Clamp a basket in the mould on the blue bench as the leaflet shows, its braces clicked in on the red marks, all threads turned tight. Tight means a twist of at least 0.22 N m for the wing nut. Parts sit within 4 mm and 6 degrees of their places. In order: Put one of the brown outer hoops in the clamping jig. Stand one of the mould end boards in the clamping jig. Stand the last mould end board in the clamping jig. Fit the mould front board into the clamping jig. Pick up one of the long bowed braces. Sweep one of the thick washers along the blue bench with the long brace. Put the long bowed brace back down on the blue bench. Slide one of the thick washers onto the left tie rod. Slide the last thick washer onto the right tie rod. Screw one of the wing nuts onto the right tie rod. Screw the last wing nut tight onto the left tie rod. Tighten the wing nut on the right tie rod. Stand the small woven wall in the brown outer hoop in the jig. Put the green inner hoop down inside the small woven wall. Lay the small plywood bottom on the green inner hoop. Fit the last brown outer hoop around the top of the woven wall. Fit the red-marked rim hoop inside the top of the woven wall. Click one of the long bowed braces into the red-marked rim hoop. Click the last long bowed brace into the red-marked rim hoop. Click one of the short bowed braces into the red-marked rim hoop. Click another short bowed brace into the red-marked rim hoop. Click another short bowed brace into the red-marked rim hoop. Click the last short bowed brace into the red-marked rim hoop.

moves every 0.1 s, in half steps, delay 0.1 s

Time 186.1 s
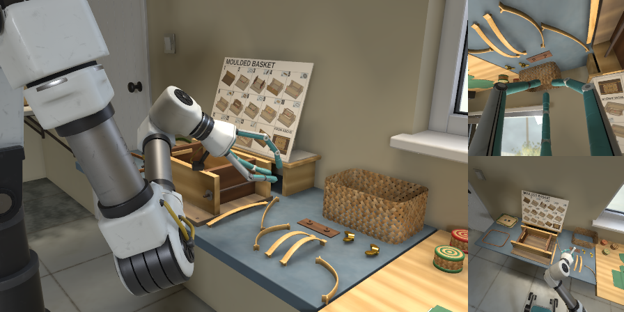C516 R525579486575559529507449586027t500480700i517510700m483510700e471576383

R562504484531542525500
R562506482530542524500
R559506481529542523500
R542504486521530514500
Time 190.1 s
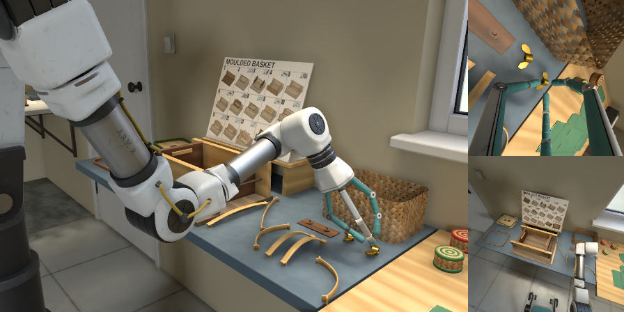C516 R576609461553585493570452447027t500480700i517510700m483510700e469569411

R506510497500508497500
R514524495500514497500
R519532494
R517530495
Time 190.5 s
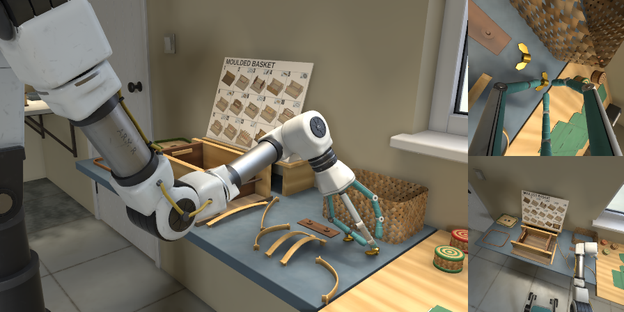C516 R578611460553584491567451444027t500480700i517510700m483510700e470569411

R510518496
R504506499501500499500
hold
hold
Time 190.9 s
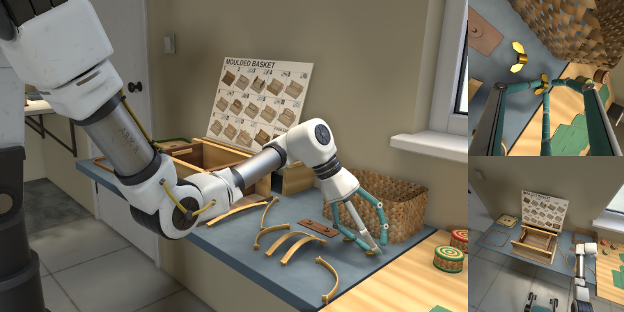C516 R580615459553584490566451443027t500481699i517510700m483510700e471568411

R497498500
hold
hold
Rt500499500
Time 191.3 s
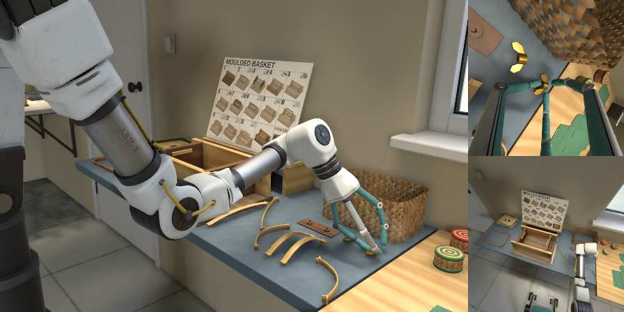C516 R580615459554584490566451443027t500481699i517510700m483510700e471568411

hold
Rt500503500i496497500m504497500
Rt500504501i495497500m505497500
R497498500i495497500m505497500
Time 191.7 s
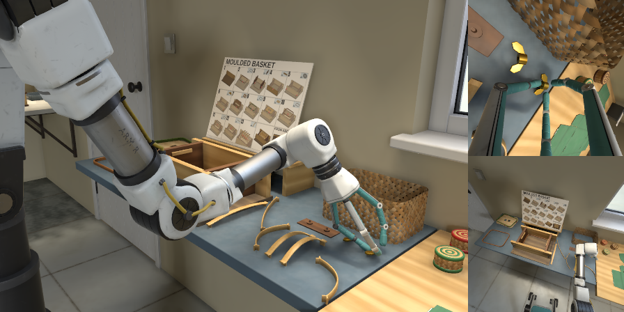C516 R580615459554584490566451443023t500482699i515509700m485509700e471568411

Rt500505500i495497500m505497500
Rt500506500i495497500m505497500
Rt500506500i495497500m505497500
Rt500502499i497498499m503498499
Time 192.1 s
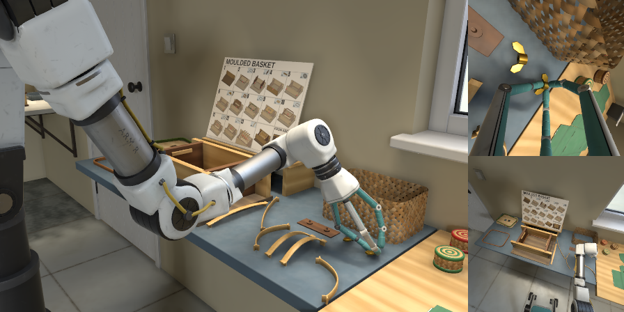C516 R580615459554584490566451443012t500487700i511506700m489506700e471568411

Rt500506497i492495496m508495496
R499498499503500503500t500508496i490494495m510493495
R504494496509500516500i491495496e524488502
R509492492517500528500
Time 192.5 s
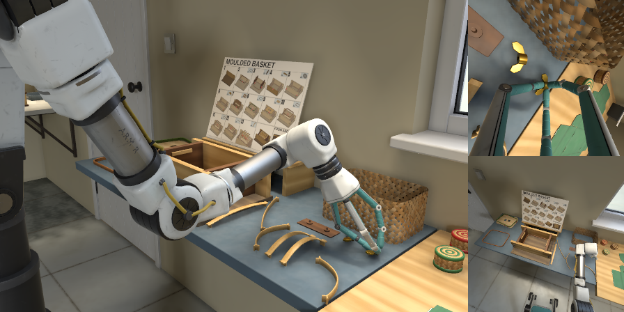C516 R580615459553584491566452442008t500489699i509505699m491506699e471568411

R513490491522500536500t500506498m508494497
R515492489524500538500
R513494491525500539500t500505499i494496498m506495498
R513494491527500538500t500504499i495496498m504495498
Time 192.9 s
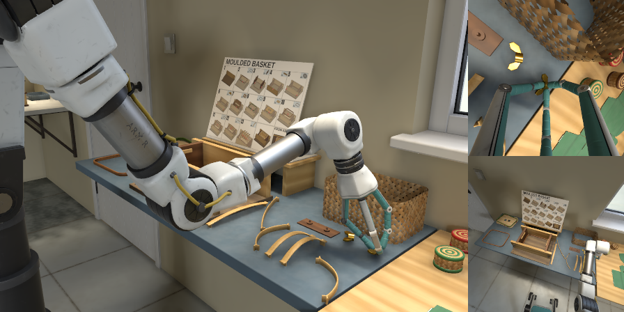C516 R581614459535594502574474438008t500489699i508505699m492506699e477565413

R513496491527500538500
R515498489527500538500
R513500488525500539500i495497498
R512500489525500539500
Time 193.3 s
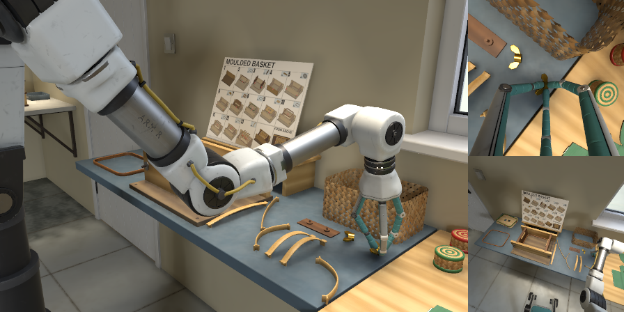C516 R583614458513598517577501436008t500489699i509505699m492505699e487558415

R512502489524500538500
R513502491524500538500
R513504491524500538500
R510504491524500535500i496497499
